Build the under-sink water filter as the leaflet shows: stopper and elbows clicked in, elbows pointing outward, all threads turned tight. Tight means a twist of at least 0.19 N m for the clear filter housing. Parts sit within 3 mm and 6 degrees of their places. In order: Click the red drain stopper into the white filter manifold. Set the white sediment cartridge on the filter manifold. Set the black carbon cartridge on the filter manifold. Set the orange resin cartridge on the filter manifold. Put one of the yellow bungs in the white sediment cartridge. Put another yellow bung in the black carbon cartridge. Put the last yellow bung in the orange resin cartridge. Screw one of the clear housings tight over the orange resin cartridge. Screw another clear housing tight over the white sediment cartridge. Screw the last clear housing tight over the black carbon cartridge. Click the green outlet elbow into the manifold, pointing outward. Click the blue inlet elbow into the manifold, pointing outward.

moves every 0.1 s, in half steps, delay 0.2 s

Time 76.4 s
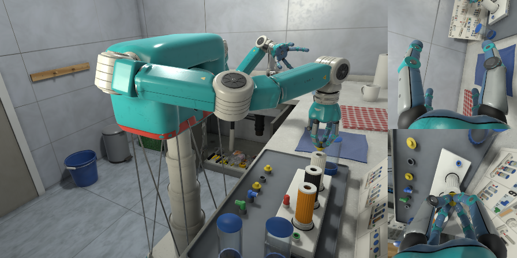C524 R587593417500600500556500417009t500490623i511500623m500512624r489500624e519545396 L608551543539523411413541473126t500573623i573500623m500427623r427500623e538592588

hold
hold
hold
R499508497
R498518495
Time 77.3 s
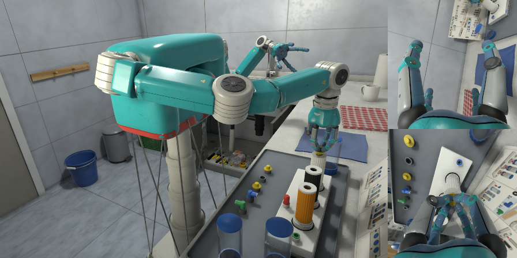C524 R587597416500600500556500417009t500490623i511500623m500512624r489500624e518547395 L609551543539523411413541473126t500573623i573500623m500427623r427500623e538592588

Ri489501495m499485492r514501493
Ri489501495m499485492r514501493
Ri489501494m499485492r513501493
Ri488501494m499485492r513501493
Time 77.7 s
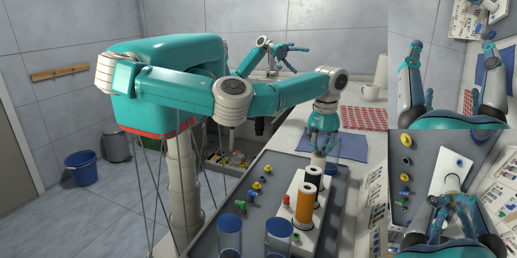C524 R587599416500600500556500417009t500490623i511500623m500512624r489500624e518548395 L608551543539523411413541473126t500573623i573500623m500427623r427500623e538592588

Rt500507497i491501496m499489495r510501495
Rt500502499i497500499m500496499r504500499
R500496500t500499500i501500500m500501500r499500500
Rt500498500i502500500m500502500r498500500
Rt500497499i503500499m500503499r497500499
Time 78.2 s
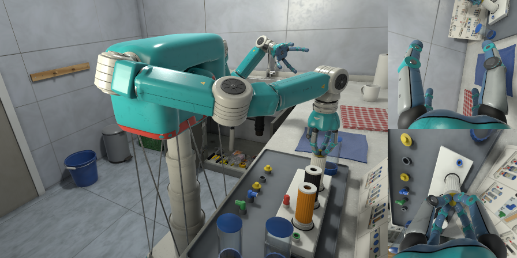C524 R587599416500600500556500417010t500489624i512500624m500513624r488500624e518548395 L608551543539522411413541473126t500573623i573500623m500427623r427500623e538592588

Rt500496499i504500499m500504499r496500499
R499494502t500493499i506500499m500506499r494500499
R497482501t500495500i505500500m500504500
R496470505t500496500
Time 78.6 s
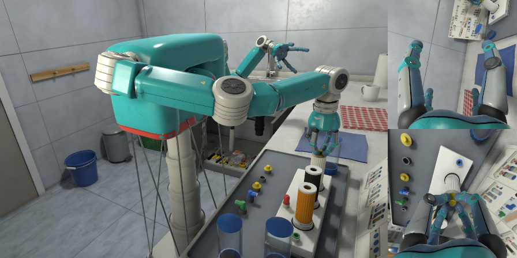C524 R587599416500600500556500417017t500486623i515500623m500516624r485500623e518548396 L608551543539523411413541473126t500573623i573500623m500427623r427500623e538592588

R485474519500498500500i502500501m500501500
R469488539500496500500
R455512557500494500500e487528485
R444530571500494500500e486538492
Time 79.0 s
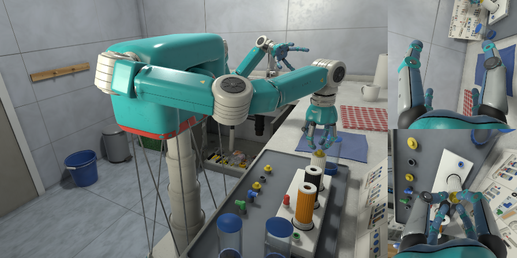C524 R585595419500600500557500418025t500481623i519500623m500519623r481500623e518547394 L609551543539523411413541473126t500573623i573500623m500427623r427500623e538592588

R441540574500494500500e488544501
R441544572502494501500e488546508
R443548573502492501500e488544512
R447552570500492500500
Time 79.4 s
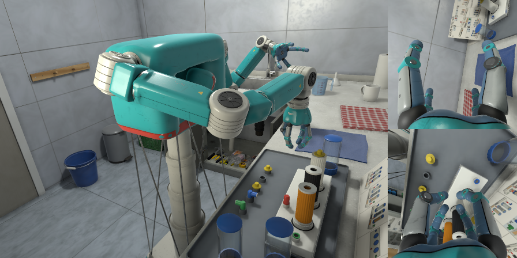C524 R573602434500600500561499420026t500480623i520500623m500520623r481500623e515554392 L608551543539522411413541473126t500573623i573500623m500427623r427500623e538592588

R453556562500494500500
R463558549500494500500
R475556531
R489546515502496501500
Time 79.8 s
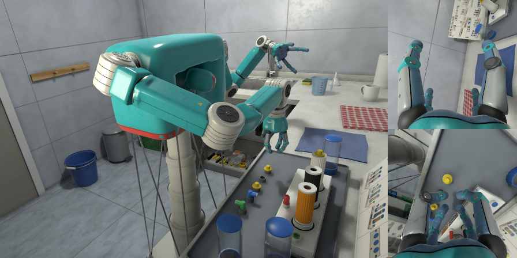C524 R562615449500600500565500424026t500480623i520500623m500520623r481500623e512564396 L608551543539522411413541473126t500573623i573500623m500427623r427500623e538592588

R495530506
R497516501
hold
hold
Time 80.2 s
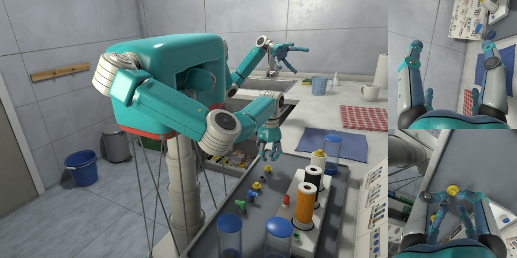C524 R559624452500600500567500425026t500480623i520500623m500520623r481500623e510570399 L608551543539523411413541473126t500573623i573500623m500427623r427500623e538592588

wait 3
R500498500
hold
hold
R501512503
R501528503498502499500
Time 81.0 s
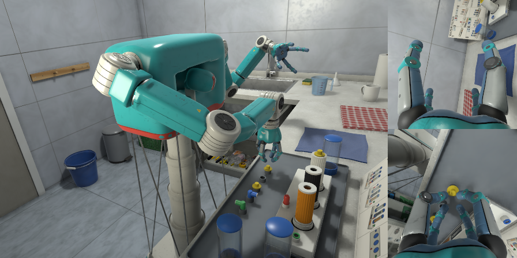C524 R559624452500600500567500425026t500480623i520500623m500520623r481500623e510570399 L608551543539523411413541473126t500573623i573500623m500427623r427500623e538592588

R501534503
R501530503t500504500i495500500m500495500r504500500
R500520500t500505500i494500500r505500500
R498512499m500494500
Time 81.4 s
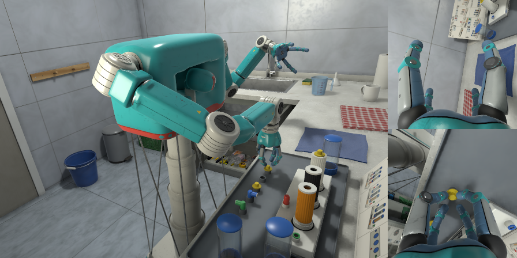C524 R559630452500600499566500425026t500480623i520500623m500520623r481500623e510572401 L608551543539523411413541473126t500573623i573500623m500427623r427500623e538592588

R498506499t500505500i494500500m500494500r505500500
Rt500505500i494500500m500494500r505500500
Rt500505500i494500499m500494499r505500500
Rt500499500m500498499r501500500
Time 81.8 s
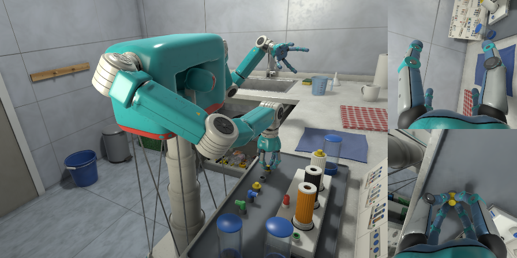C524 R559633452500600499566500425015t500486623i514500624m500514624r485500623e509574402 L608551543539523411413541473126t500573623i573500623m500427623r427500623e538592588

Rt500504498i493500496m500492496r507500497
Rt500509495i487500492m500486492r513500492
R500494500t500512493i483500489m500482489r518500489
R500480500i484500490m500483490r517500490
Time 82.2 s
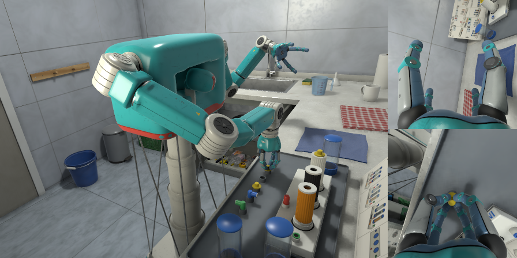C524 R559633452500600500566500425011t500487623i511500624m500512624r487500624e509574402 L608551543539523411413541473126t500573623i573500623m500427623r427500623e538592588

R500464500r516500491
R500446489
R504430476i484500491e509466469
R512422453
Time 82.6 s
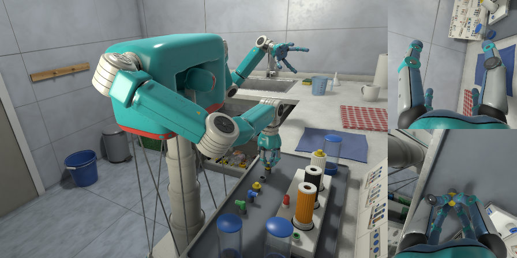C524 R560630452500600499566500425009t500489622i510500623m500511623r488500623e509572401 L608551543539522411413541473126t500573623i573500623m500427623r427500623e538592588

R519422432
R523430420
R522436416
R524440412
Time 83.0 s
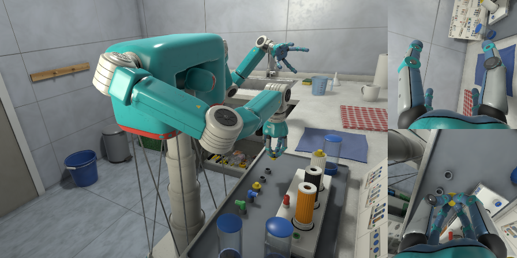C524 R562614442500600500566500425009t500489622i510500623m500511623r488500623e511564392 L608551543539522411413541473126t500573623i573500623m500427623r427500623e538592588

R526444408
R526446408
R523448409
R523452409
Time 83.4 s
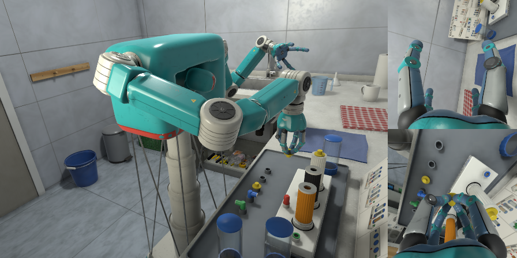C524 R568600422500600500566500425009t500489622i510500623m500511623r488500623e509556382 L608551543539522411413541473126t500573623i573500623m500427623r427500623e538592588

R523462418
R517482437
R512504459
R505514478
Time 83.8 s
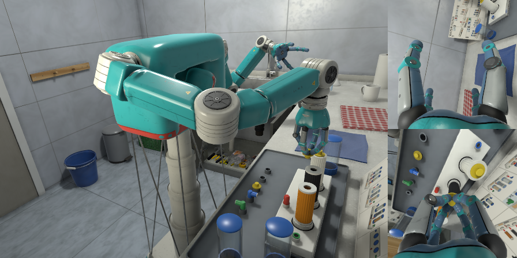C524 R574591403500600500566500425009t500489622i510500623m500511623r488500623e508548376 L608551543539522411413541473126t500573623i573500623m500427623r427500623e538592588

R501512494
hold
R499500502
hold
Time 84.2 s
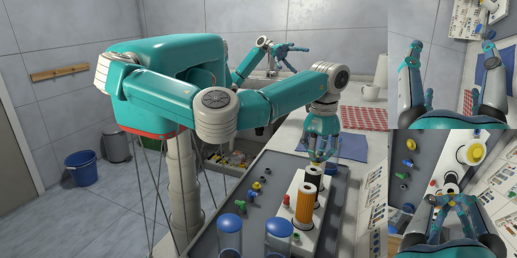C524 R575593397500600500566500425009t500489622i510500623m500511623r488500623e508548375 L608551543539523411413541473126t500573623i573500623m500427623r427500623e538592588

hold
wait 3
R496508505
R492518507
R494520504
